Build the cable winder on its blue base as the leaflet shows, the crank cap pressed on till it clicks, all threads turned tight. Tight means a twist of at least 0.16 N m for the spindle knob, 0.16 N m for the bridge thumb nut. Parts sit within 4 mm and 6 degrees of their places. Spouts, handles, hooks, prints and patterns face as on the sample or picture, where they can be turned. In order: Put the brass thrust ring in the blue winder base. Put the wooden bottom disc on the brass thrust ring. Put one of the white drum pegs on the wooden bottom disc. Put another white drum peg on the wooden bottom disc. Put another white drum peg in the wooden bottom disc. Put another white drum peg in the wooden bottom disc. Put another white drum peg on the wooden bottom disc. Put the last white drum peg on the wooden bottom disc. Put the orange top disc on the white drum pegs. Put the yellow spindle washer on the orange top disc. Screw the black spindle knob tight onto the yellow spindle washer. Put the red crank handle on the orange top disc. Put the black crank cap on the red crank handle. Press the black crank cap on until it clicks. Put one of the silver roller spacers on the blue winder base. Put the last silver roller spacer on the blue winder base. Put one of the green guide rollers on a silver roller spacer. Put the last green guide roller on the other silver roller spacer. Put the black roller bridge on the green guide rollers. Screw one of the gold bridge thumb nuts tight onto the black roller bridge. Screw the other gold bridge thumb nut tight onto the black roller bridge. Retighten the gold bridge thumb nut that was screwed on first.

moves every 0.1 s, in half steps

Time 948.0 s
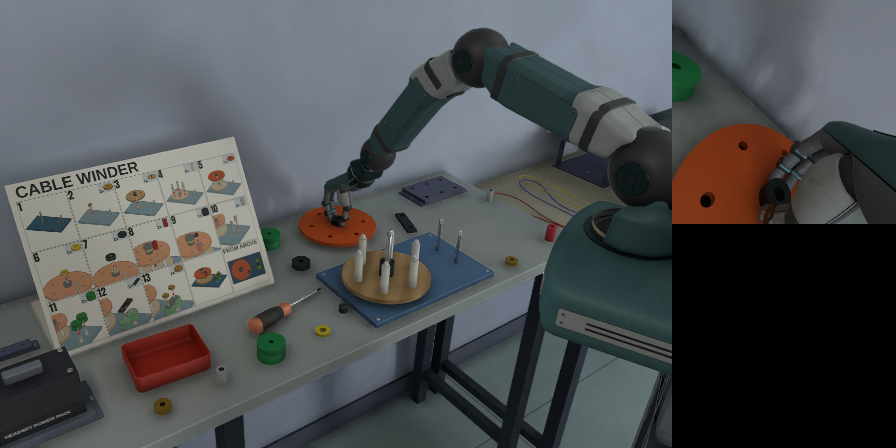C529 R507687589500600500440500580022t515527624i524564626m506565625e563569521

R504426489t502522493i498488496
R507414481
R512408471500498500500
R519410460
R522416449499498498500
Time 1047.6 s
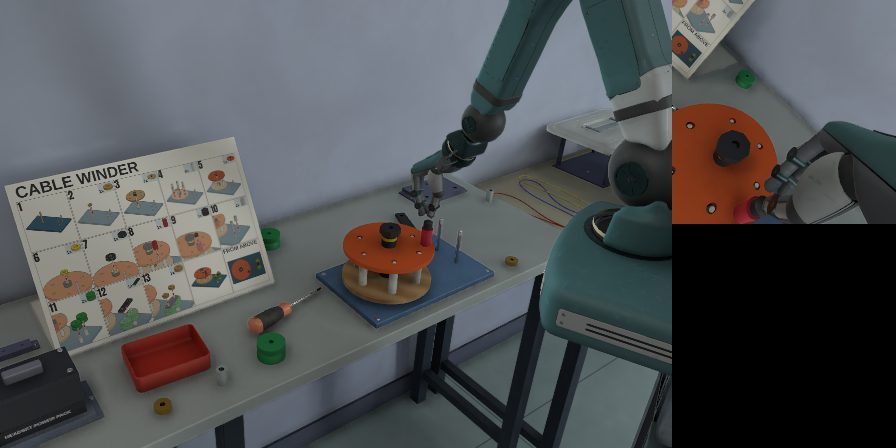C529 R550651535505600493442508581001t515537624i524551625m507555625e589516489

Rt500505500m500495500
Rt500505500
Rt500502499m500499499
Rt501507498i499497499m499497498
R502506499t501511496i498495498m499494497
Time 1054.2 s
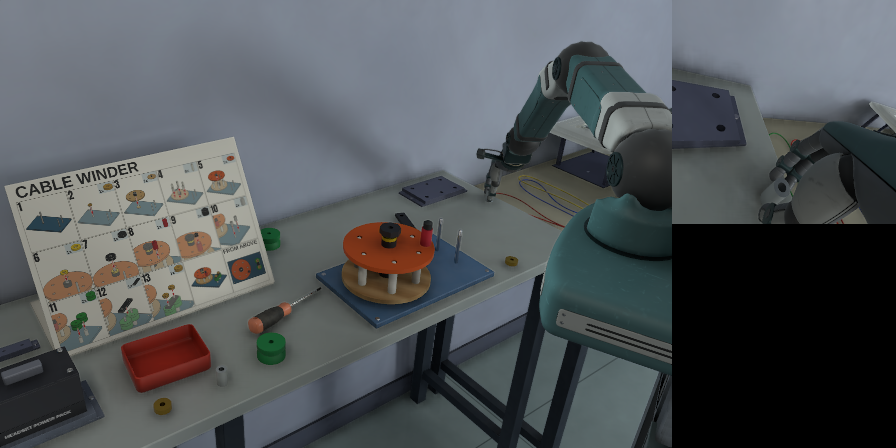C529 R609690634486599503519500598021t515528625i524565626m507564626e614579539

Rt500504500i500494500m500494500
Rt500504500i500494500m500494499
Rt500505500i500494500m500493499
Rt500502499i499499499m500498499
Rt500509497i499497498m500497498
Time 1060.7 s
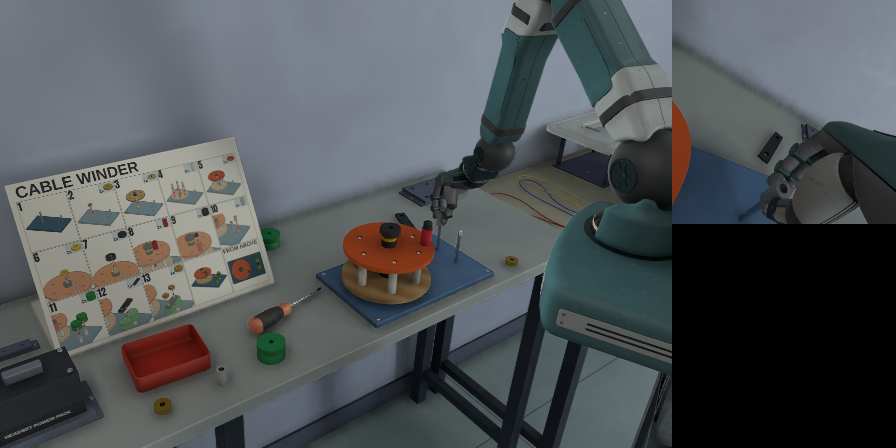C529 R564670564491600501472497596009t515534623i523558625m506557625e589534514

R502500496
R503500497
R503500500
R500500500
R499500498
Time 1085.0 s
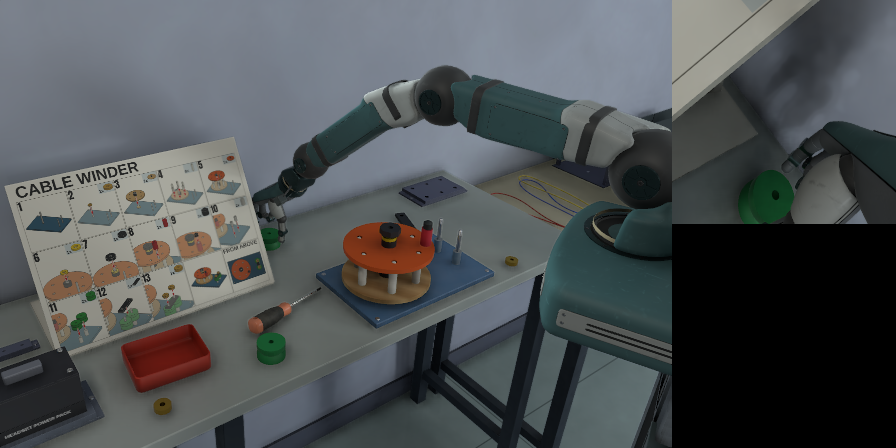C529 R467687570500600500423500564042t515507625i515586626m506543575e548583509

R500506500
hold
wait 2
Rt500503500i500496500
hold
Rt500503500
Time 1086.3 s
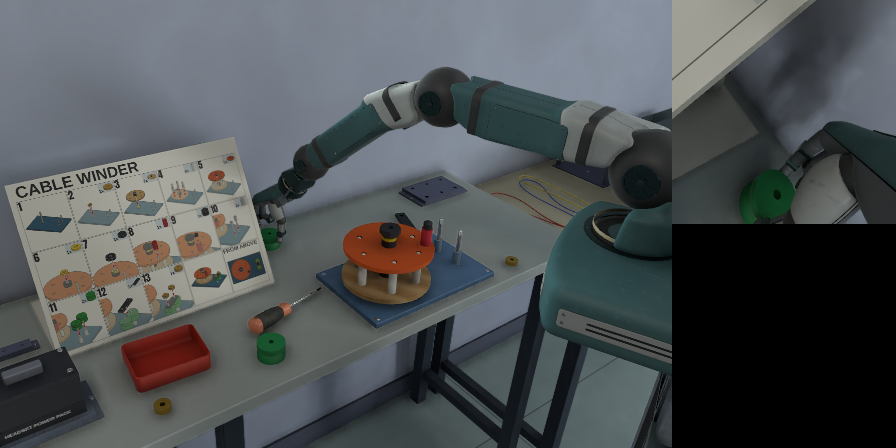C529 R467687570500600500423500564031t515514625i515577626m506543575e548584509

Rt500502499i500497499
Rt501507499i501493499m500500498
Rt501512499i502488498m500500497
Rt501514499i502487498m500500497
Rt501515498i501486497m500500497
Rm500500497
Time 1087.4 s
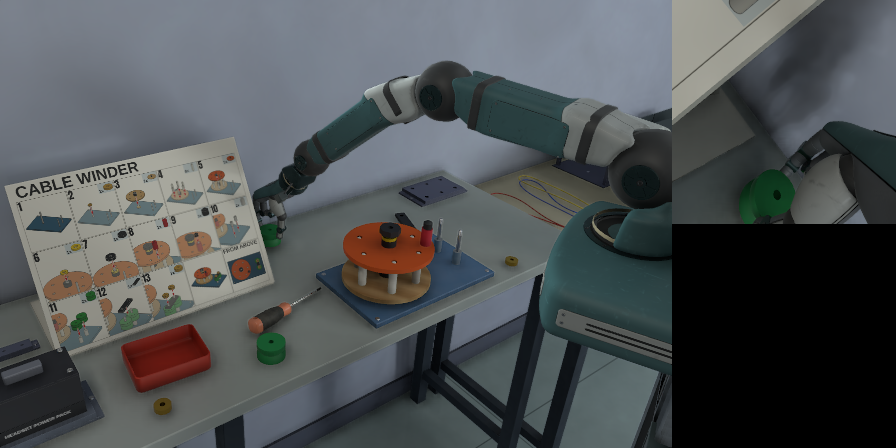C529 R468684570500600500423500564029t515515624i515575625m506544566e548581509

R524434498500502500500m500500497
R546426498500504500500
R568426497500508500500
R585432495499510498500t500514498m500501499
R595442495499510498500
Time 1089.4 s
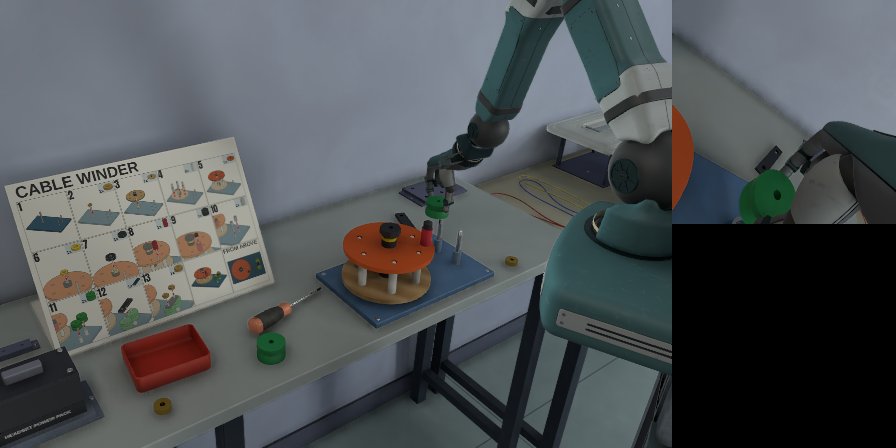C529 R562661564500600500461500592029t515515624i515575625m506545563e590527507

R521508500500504500500
R510506502
R504502502
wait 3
R500500500
R500504500
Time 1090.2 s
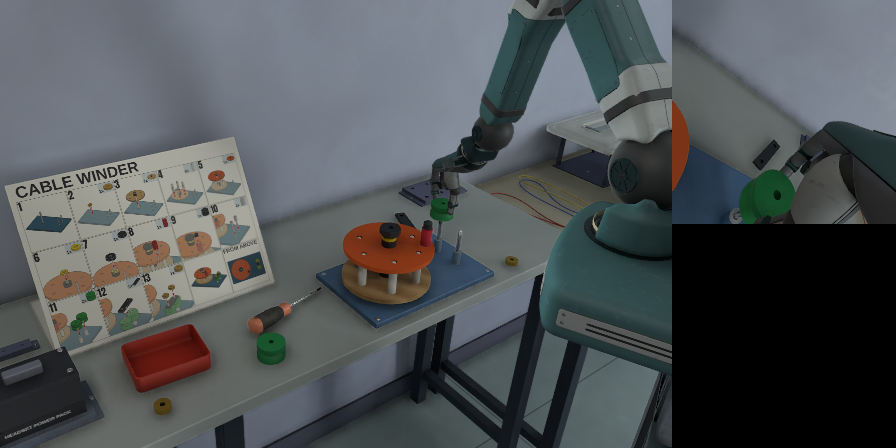C529 R564662564500600500462500593029t515515624i515575625m506545563e591527508

R499506498
R499506498499500498500
R500506500
R500508500
R500508500
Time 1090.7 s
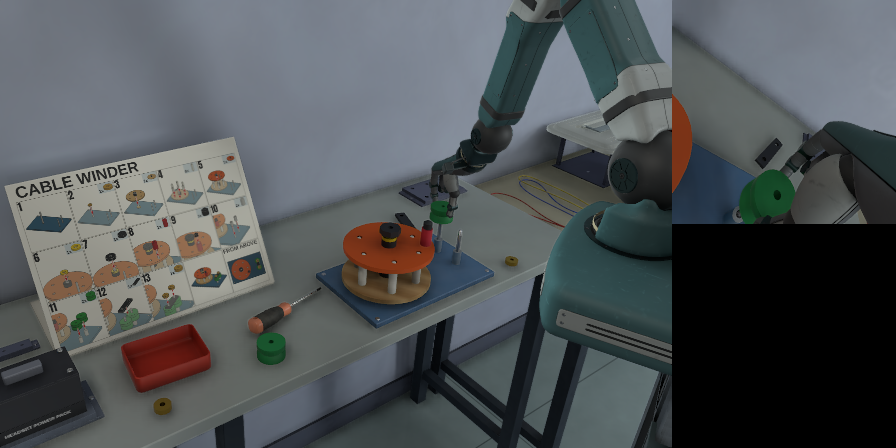C529 R564664564500600500462500592029t515515624i515575625m506545563e591529510

R500508500
R500508500
R500510500
R500510500
R500508500
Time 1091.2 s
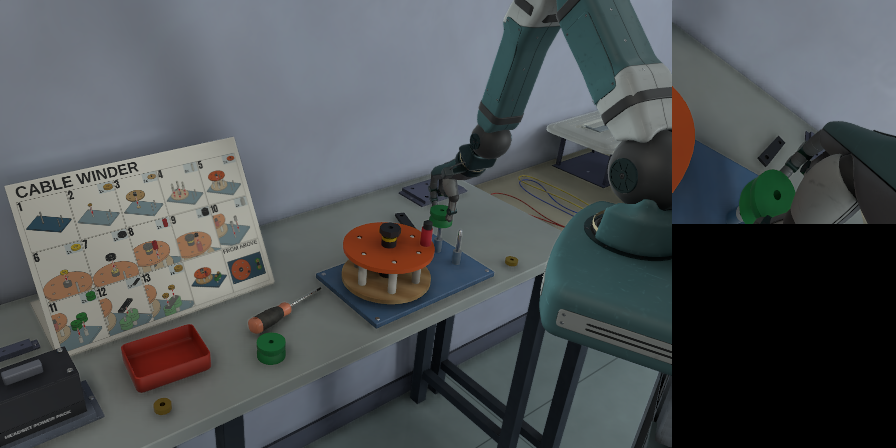C529 R564666564500600499462501592029t515515624i515575625m506545563e590531511

R500508500500498500500
R500508500
R500506500
R500504500500500500500
hold
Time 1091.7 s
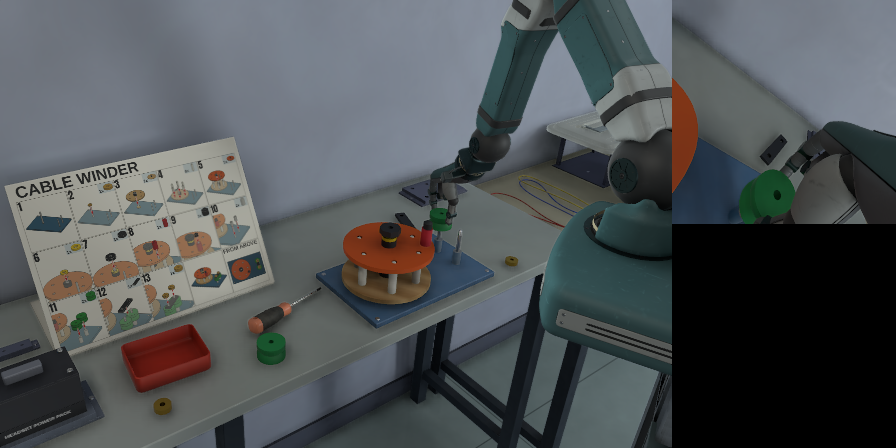C529 R564668564501600500461501592029t515515624i515575625m506545563e589532513

hold
R500498500
R500504500
R500516500
R500524500
R500522500
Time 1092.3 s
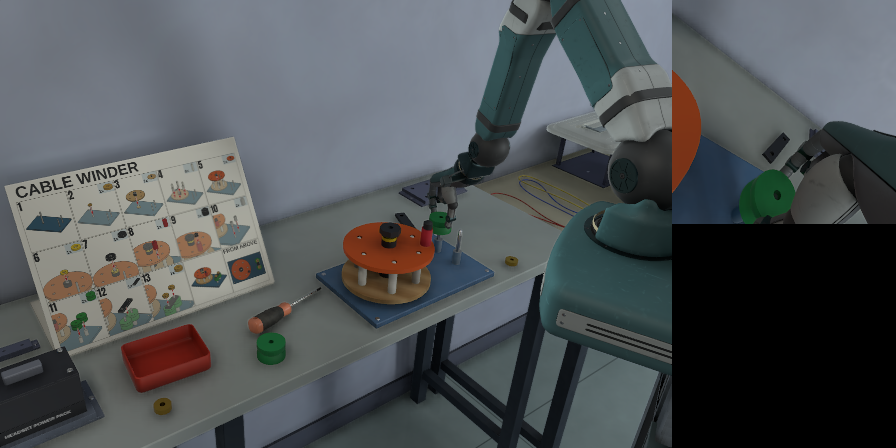C529 R564671564501600499461501592029t515515624i515575625m506545563e588534514

R500520500
R502522499
R502520499
R500514500
R500508500
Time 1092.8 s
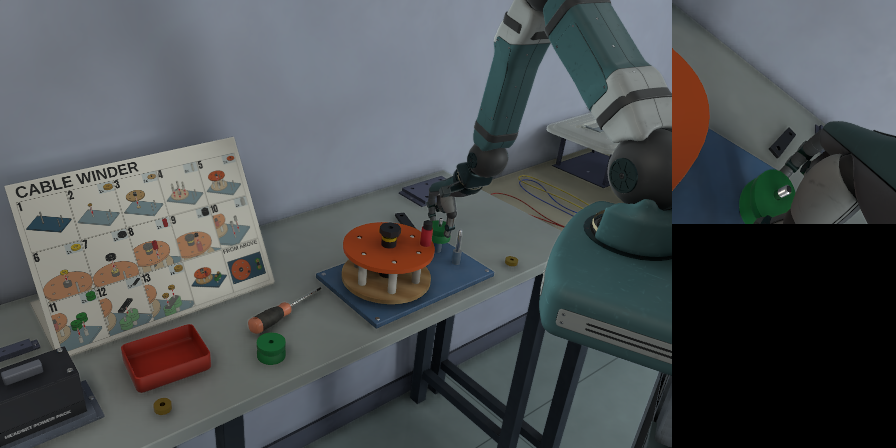C529 R564676564501600499461501592029t515515624i515575625m506545563e587538517

hold
hold
Rt501511499i501490499
Rt500504500i500496500
Rt500499500i500501500
Rt500497500i500503500
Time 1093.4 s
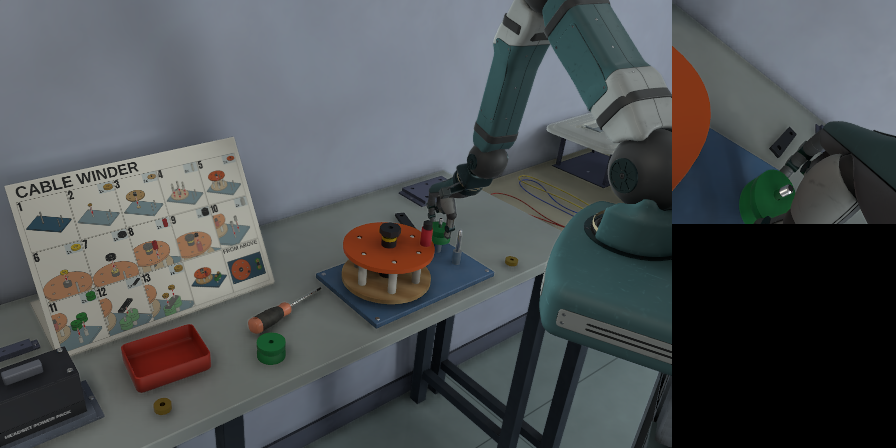C529 R564676564501600500461501592032t515514625i515577625m506545563e587539518

Rt500495500i500505500
Rt500494500i500507500m500499505
Rt500497500m500500506
Ri500503500m500500506
Rt500501500m500500506
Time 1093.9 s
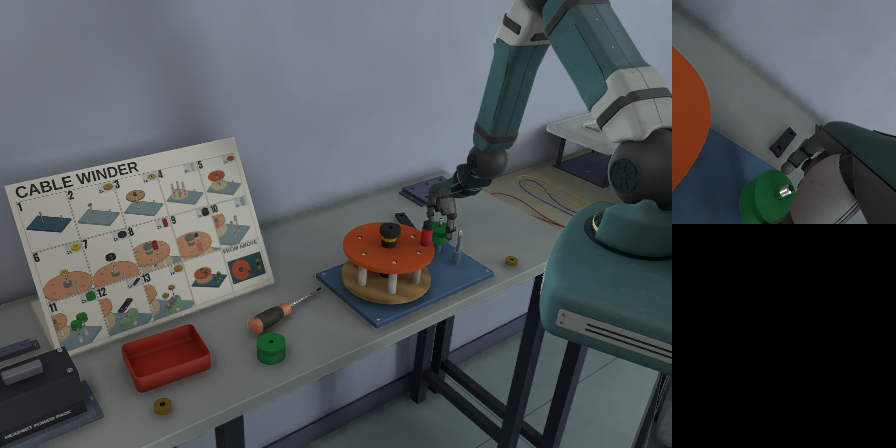C529 R564676564501600500461501592040t515509625i515584625m506544570e587539518

hold
Rm500500503
Rm500500502
hold
R500498500t500498500i500502500
R496482498
R493462495
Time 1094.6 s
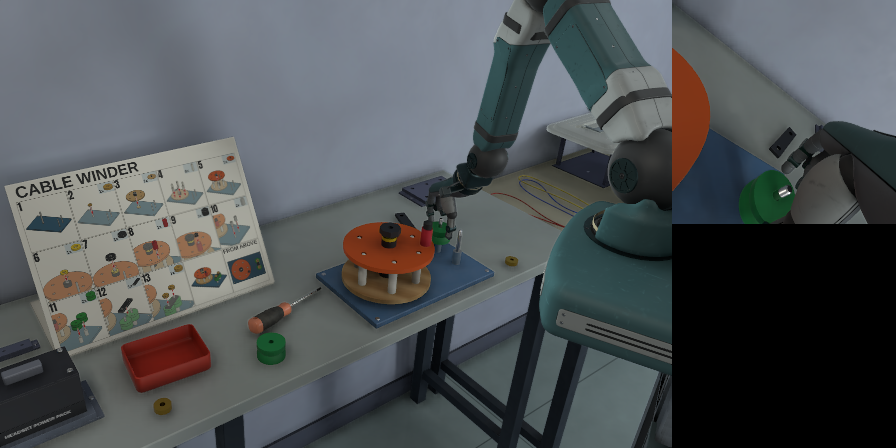C529 R564675564500600499461501592041t515509625i515585626m506544574e587538517

R484444487498498501500
R470434481497496503500
R450430469497494505500
R435434455497492508500
R424446444497490508500
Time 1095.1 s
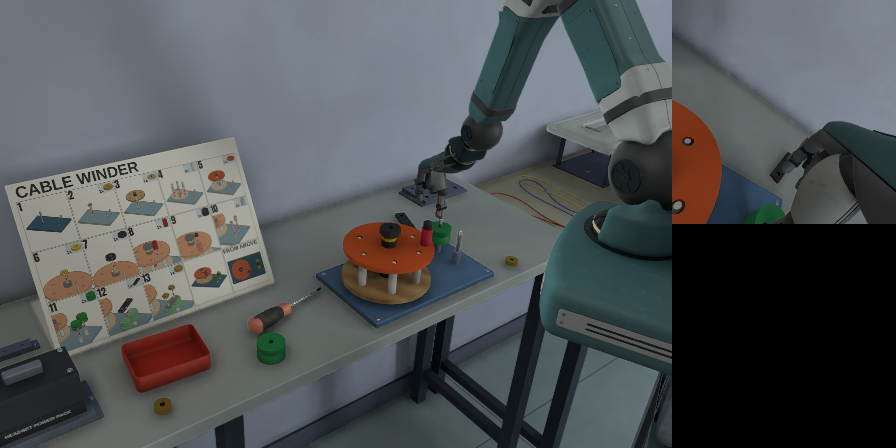C529 R556660559498600498458501591042t515508625i515586626m506544574e587525503

R417460440495490510500
R413472435495490510500
R413484429495488510500
R412492425495488510500
R414498424493488511500
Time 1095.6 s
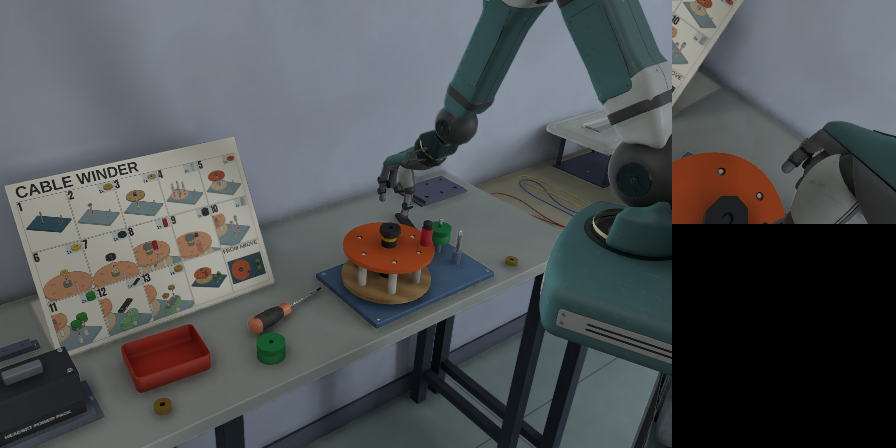C529 R534652542490599494449500586042t515508625i515586626m506544574e581520492

R415500422492488509500
R417502418492488509500
R420502416493488511500
R422502414495486510500
R424506415494486508500
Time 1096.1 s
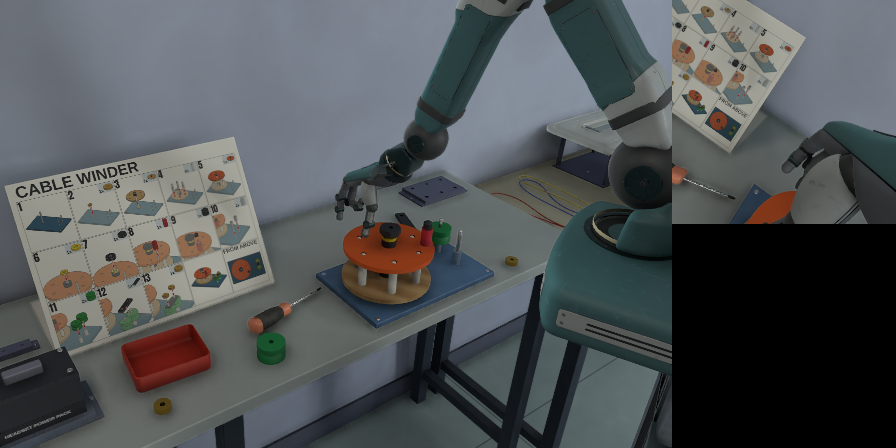C529 R511652519482597486439500579042t515508625i515586626m506544574e571522484

R428512412492488509500
R429520411492488509500
R433526410492488509500
R438532411494488508500
R442540413494488508500
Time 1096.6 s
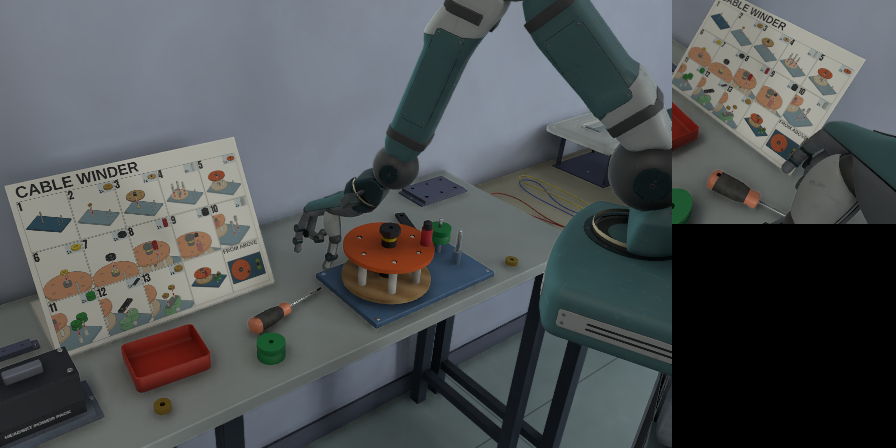C529 R493657496478595477430500571042t515508625i515586626m506544574e559528477

R446552415492488506500
R452562422492490506500
R464566439494492505500
R475562455497494505500
R488552474
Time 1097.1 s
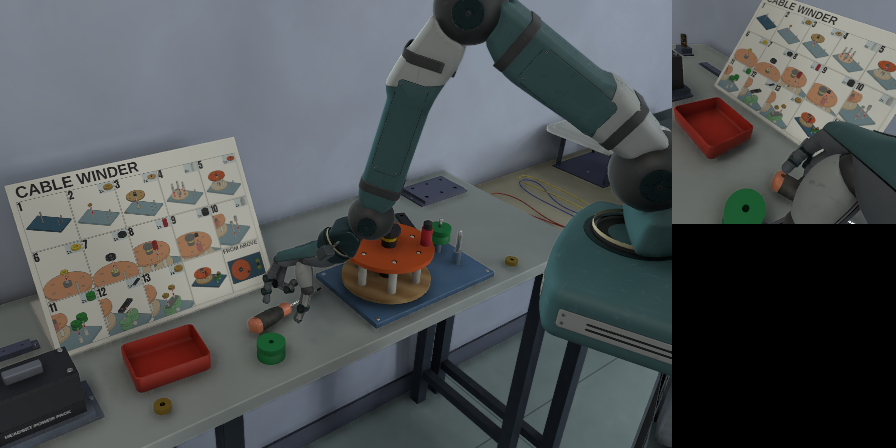C529 R481673479475592471424500565042t515508625i515586626m506544574e545542471

R494540487498498501500
R498524494
R499512498
hold
hold
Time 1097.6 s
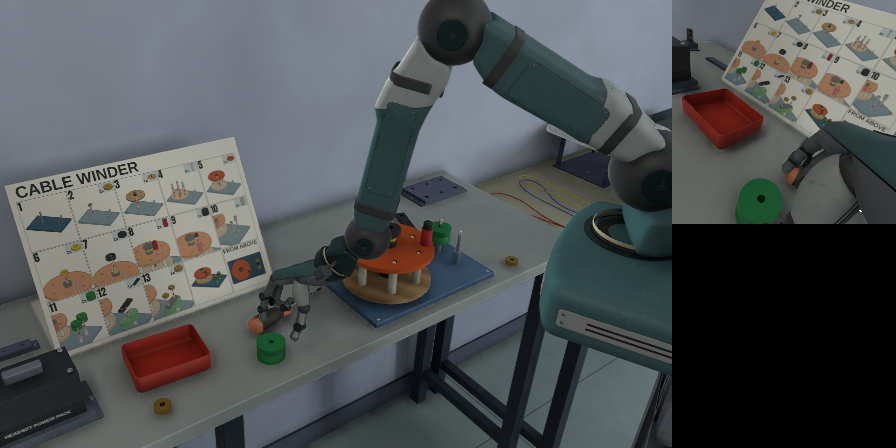C529 R480679477475592470424500565042t515508625i515586626m506544574e541547471

hold
R489514493500498500500
R480528488500496500500
R482534491
R493530498
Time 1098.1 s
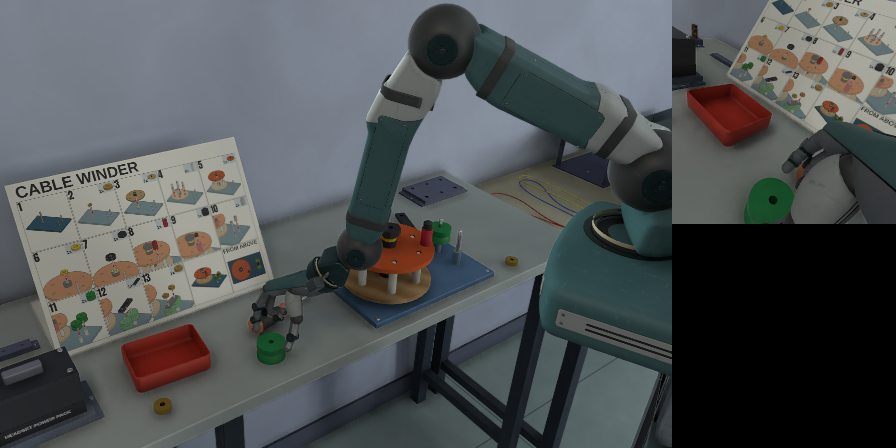C529 R477685475476592470423500563042t515508625i515586626m506544574e538552470

R500524500
R503516500
hold
hold
hold
Rt500504500i500496500
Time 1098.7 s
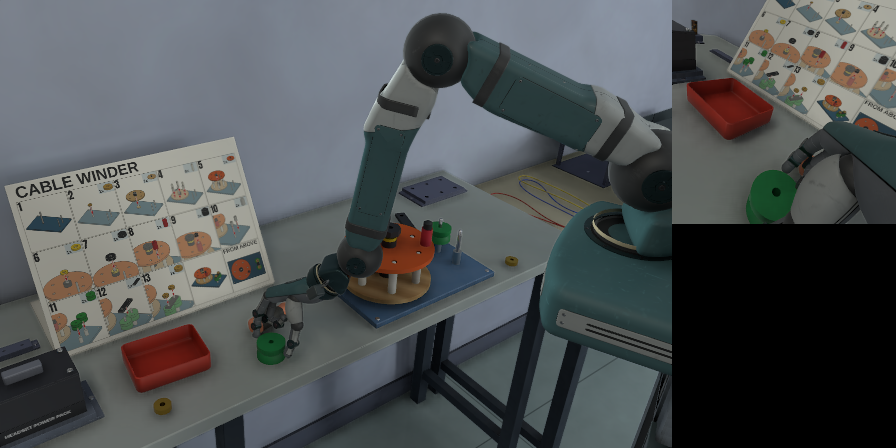C529 R478687475476592470423500563042t515508625i515586626m506544574e537555471

hold
Rt500504500i500496500
Rt500503500i500495500
Rt500503500i500495500
Rt500503500i500495500
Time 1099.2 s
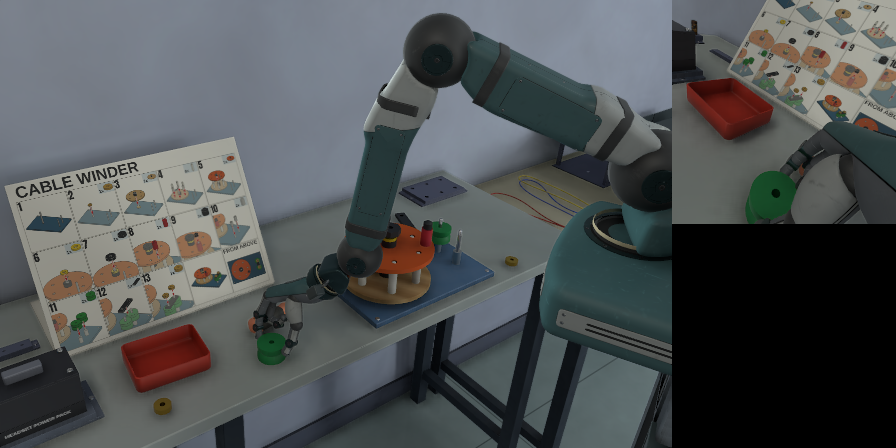C529 R478687475476592470423500563032t515513625i515578626m506544574e537555471

Rt500504500i500495500
Rt501500500i500498500
Rt501505499i501494499m500500499
Rt501510498i502489498m500500497
Rt501514498i502487498
Rm500500497
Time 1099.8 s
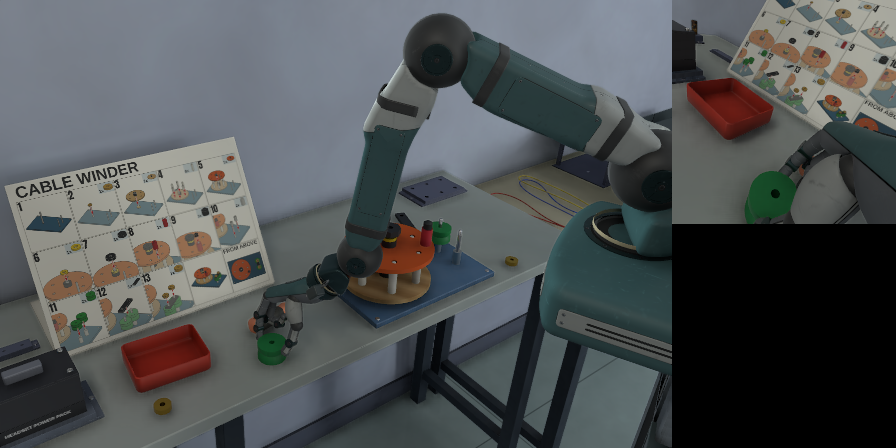C529 R478688475476592470423500563030t515514624i515576625m506544572e537555471

Rt501514499i501487498m500500497
Rm500500497
Ri501486498m500500497
hold
Rm500500497
R500490500
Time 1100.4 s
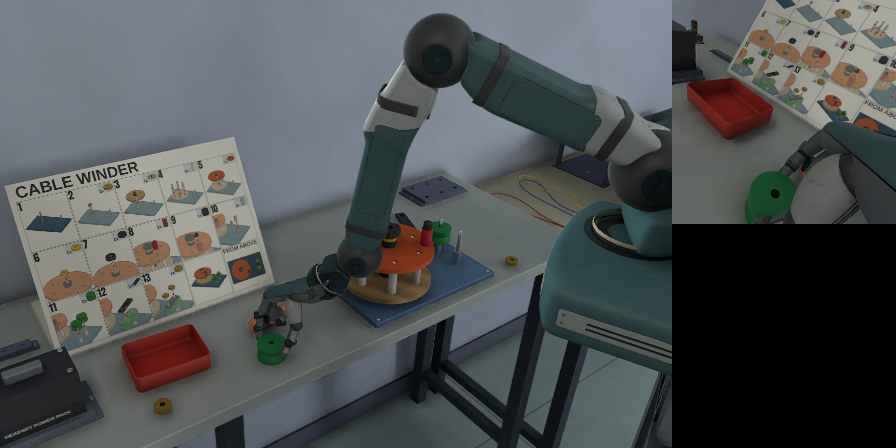C529 R478688475476592470423500563030t515515625i515576626m506544567e537555471

R501472502t501514498m500500497
R504452505500502500500
R510434512
R517420523500506500500m500501498
R526412536500508500500
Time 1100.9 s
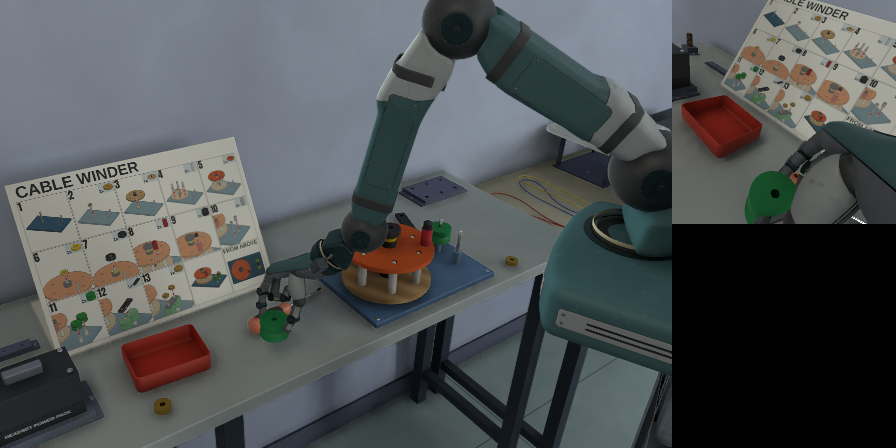C529 R479674478475592470424500565030t515515624i515576626m506544564e544543471

R537414550500512500500
R547422558500514500500
R555430564500518500500
R558438568500518500500
R564448572500520500500
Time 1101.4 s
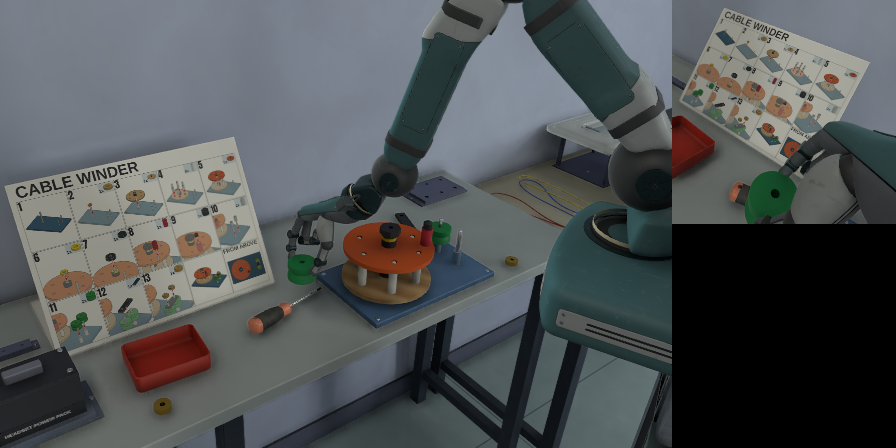C529 R490655491471592474433500574030t515515624i515576626m506545562e561525475

R569458575500522500500
R573466577499524498500
R576472577500524497500
R581478576502524499500
R585486575500526500500
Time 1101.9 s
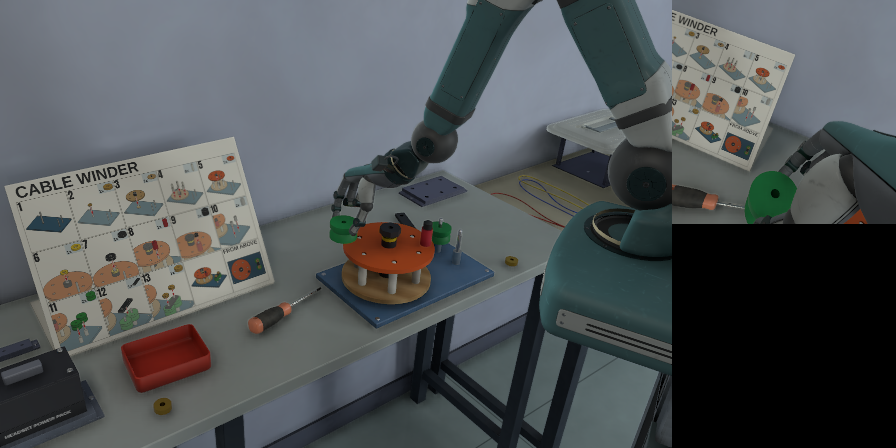C529 R511644512466592481451500587030t515515624i515576626m506545562e576517479

R586492574500528500500
R588496572502526499500
R591500570502528499500
R594502567500528500500
R596502566500530500500
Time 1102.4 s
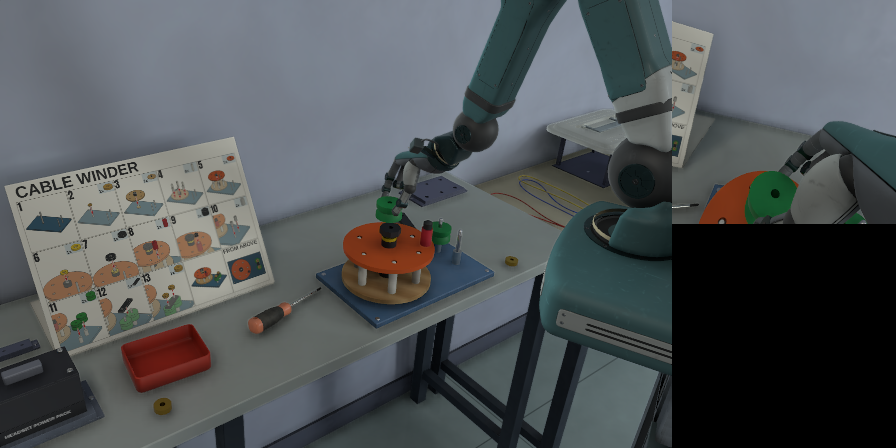C529 R534643530462592490475500597030t515515624i515576626m506545562e586514484

R599502563502530499500
R599506560502528499500
R599514557500530497500
R598526553499530498500
R597538549502528499500
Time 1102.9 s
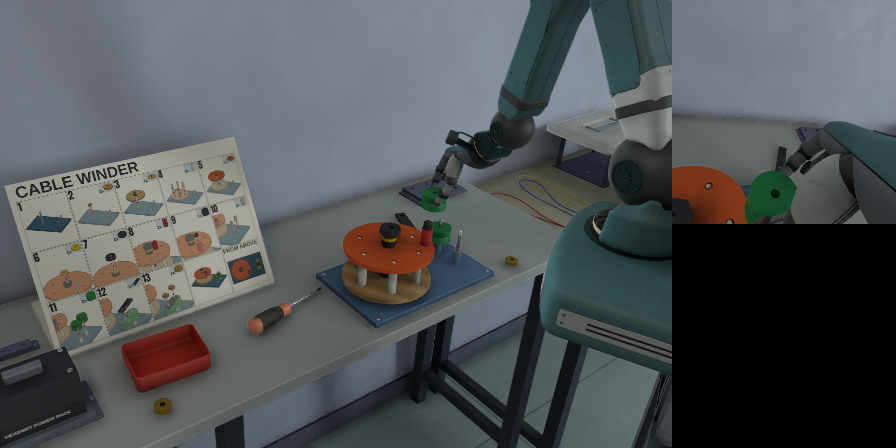C529 R556645544461592499499500600030t515515624i515576626m506545562e595515491

R585550541502524499500
R568558531502518499500
R547556521500512500500
R526546512500508500500
R514532507
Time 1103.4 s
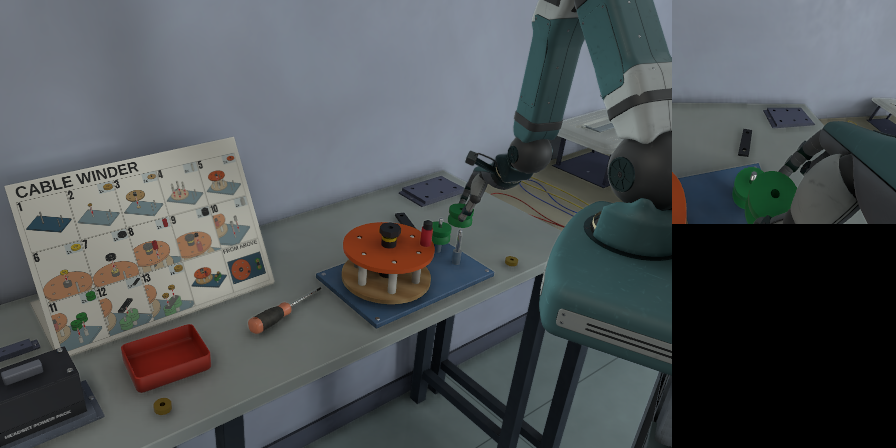C529 R573658552461592506516500599030t515515624i515576626m506545562e596525507

R507518502
R504508499
hold
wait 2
R500500500
R500504500
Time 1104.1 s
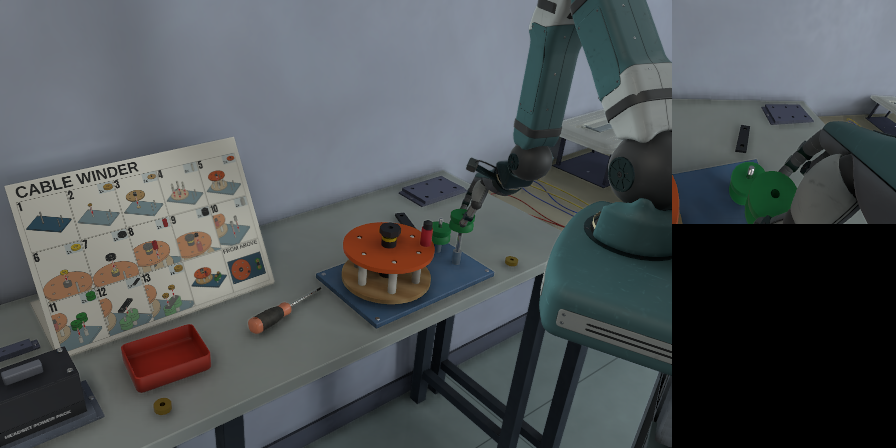C529 R574662552461592507517500599030t515515624i515576626m506545562e596527510

R500506500
R500506500
R500506500
R500508500498500501500
R498508501
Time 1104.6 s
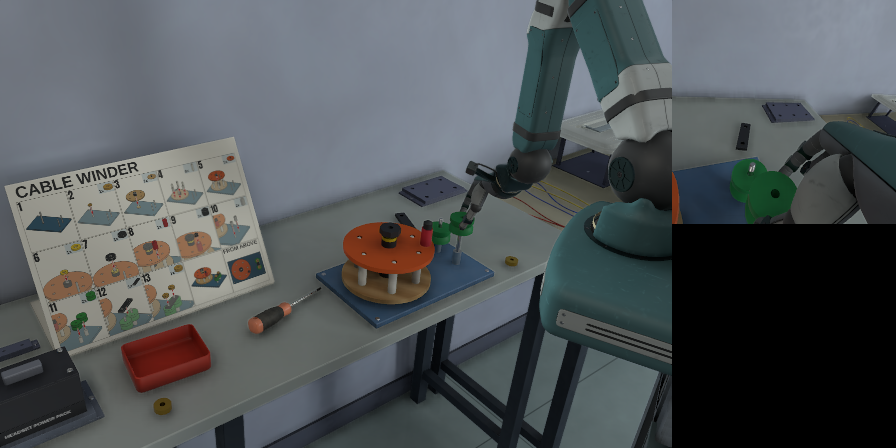C529 R574664552461592506517500599030t515515624i515576626m506545562e595529511

R500508500
R500508500500500500500
R500510500
R500510500
R500508500498502501500
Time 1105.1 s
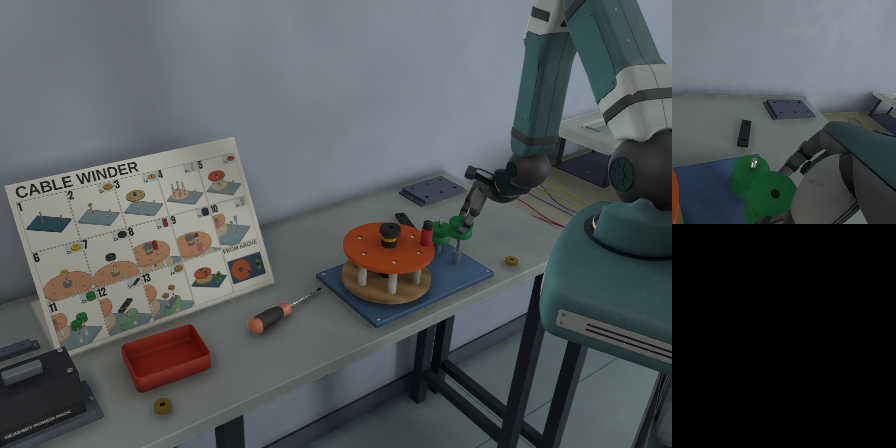C529 R574666552461592506517501598030t515515624i515576626m506545562e594531513

R501508502
R502510499
R500508500
hold
hold
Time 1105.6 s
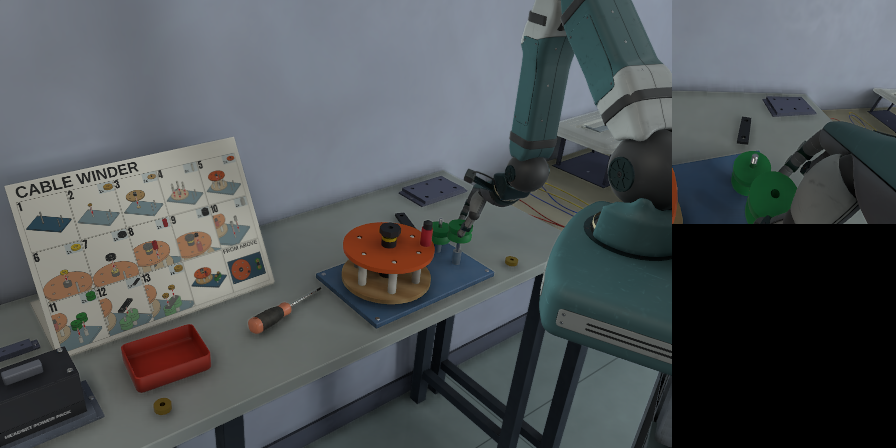C529 R574668552461592506518501598030t515515624i515575626m506545562e594533515

hold
R500510500
R500522500t503514498
R500524500
R500522500
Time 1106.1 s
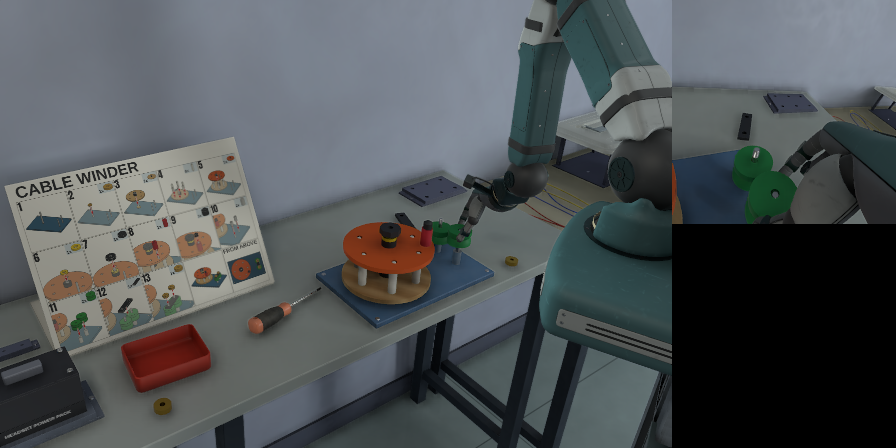C529 R574672552461592506518502598030t516515625i515575626m506545562e593536518

R500520500
R500522500
R500518500
R500512500
Rt500514498
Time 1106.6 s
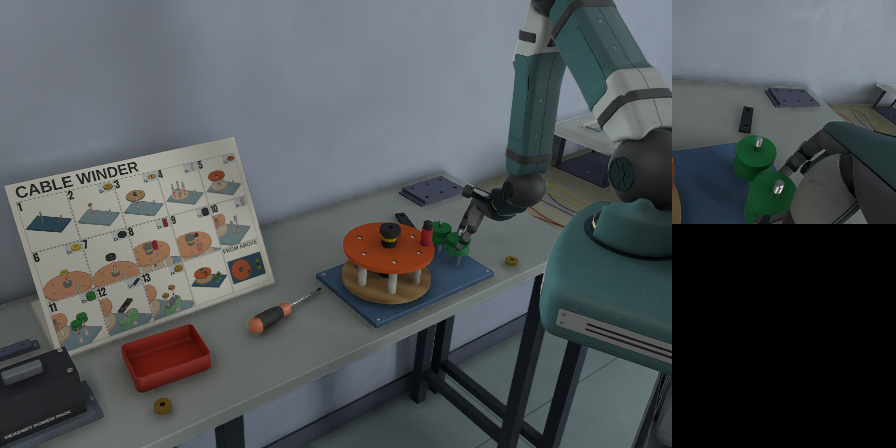C529 R574677552461592506518501598030t516515625i515575626m506545562e592541521

hold
hold
Rt500507499i500493499
Rt501500500i500499500
Rt501498500i500502500
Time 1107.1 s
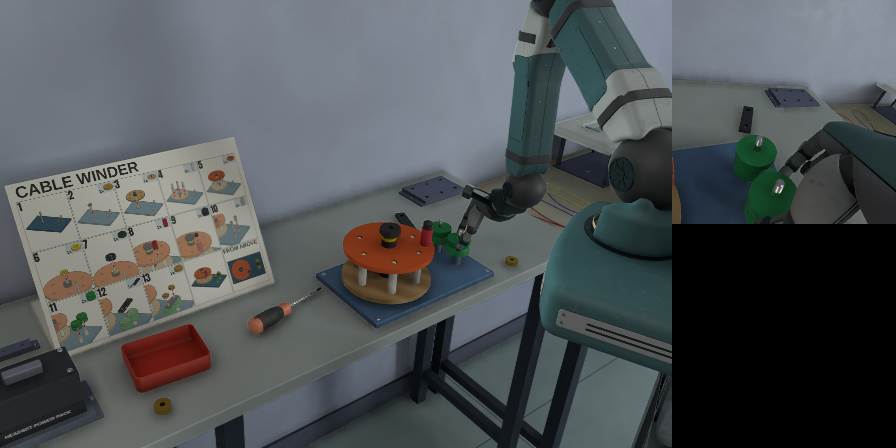C529 R574677552461592506518501598031t516514624i515576626m506545562e592541521

Rt501496500i501504500
Rt500494500i500508500m500499503
Rm500499507
Rt499499500i500504500m500499509
hold
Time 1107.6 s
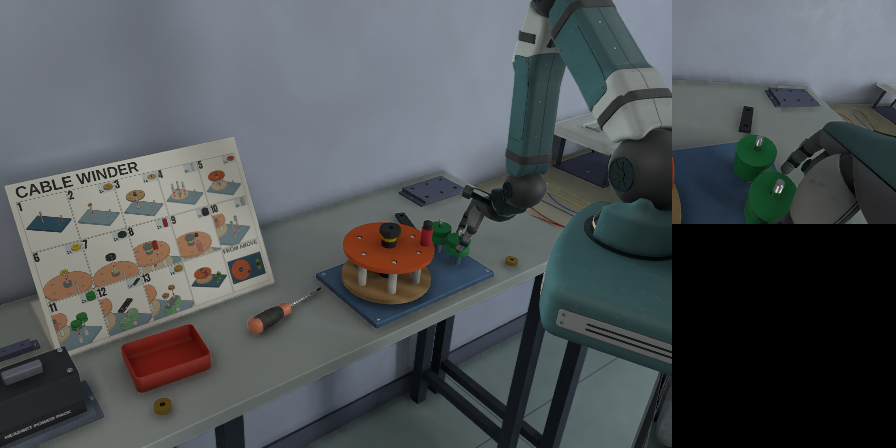C529 R574677552461592506518501598041t516508625i515584626m506543569e592541521

Rm500500505
hold
hold
R498484504t500493500i500507500
R493466511500498497500t500482499i500518499
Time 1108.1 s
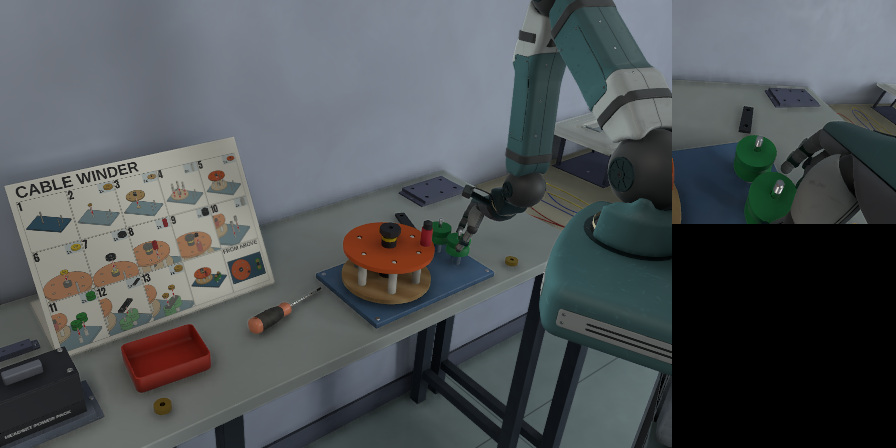C529 R574675552461592506518501598041t515508625i515586626m506543574e592540520

R487452524500492494500t500481499i500519499
R478450542498488491500
R466456565498484488500
R457466582500478484500
R453482590500476482500
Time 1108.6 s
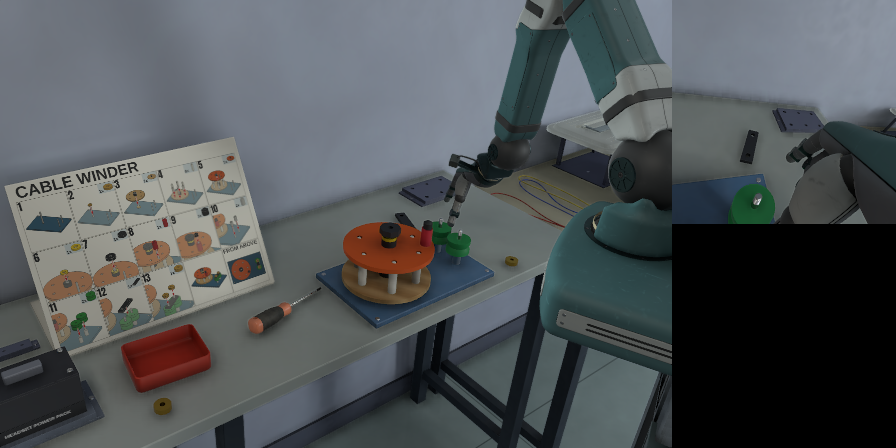C529 R567664566469595501506501600069t515489623i515603625m506543574e593531513

R453494593500474482500
R453510593503474482500
R455522589504474483500
R457540582503476485500
R462554572504478486500
